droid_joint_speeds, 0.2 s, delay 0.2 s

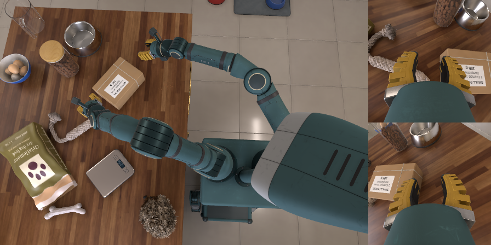R joints -31 82 45 51 125 -25 4, 548 472 134, 25 80 -55, 92 -37 -13, 45. L joints 66 4 -5 117 119 15 44, 281 695 138, 50 58 -64, 78 -62 5, 45. Torso joints 95. Camera -26 271 1149, 23 1 -97, 5 -100 0

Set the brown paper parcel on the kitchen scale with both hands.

[-0.04, 0.07, 0.04, -0.13, 0.02, -0.04, -0.07, 0.50, 0.00, 0.01, 0.01, -0.02, 0.00, -0.04, 0.01, 0.50, 0.000]
